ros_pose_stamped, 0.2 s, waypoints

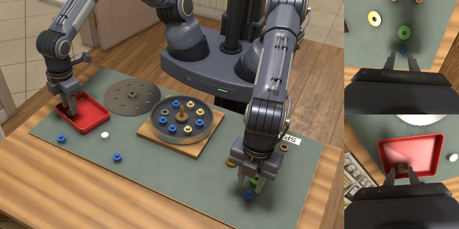R 582 -283 50, 0 0 -100, 29 96 0, 35. L 603 307 71, 0 0 -100, 3 100 0, 35. Base. Camera 1171 414 822, -63 -36 -69, -49 87 -1
right_pose: {position: {x: 0.5825, y: -0.2831, z: 0.0496}, orientation: {x: -0.145, y: -0.989, z: -0.001, w: 0.000}}
right_gripper: {position: 0.0354}
left_pose: {position: {x: 0.6025, y: 0.3070, z: 0.0707}, orientation: {x: -0.014, y: -1.000, z: 0.000, w: 0.002}}
left_gripper: {position: 0.0348}
base: {forward: 0.0000, left: 0.0000, turn_left: 0.000}

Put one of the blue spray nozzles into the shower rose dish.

right_pose: {position: {x: 0.5883, y: -0.2660, z: 0.0678}, orientation: {x: -0.141, y: -0.990, z: -0.001, w: 0.001}}
left_pose: {position: {x: 0.6025, y: 0.3071, z: 0.0706}, orientation: {x: -0.014, y: -1.000, z: 0.000, w: 0.002}}
base: {forward: 0.0001, left: 0.0000, turn_left: 0.000}
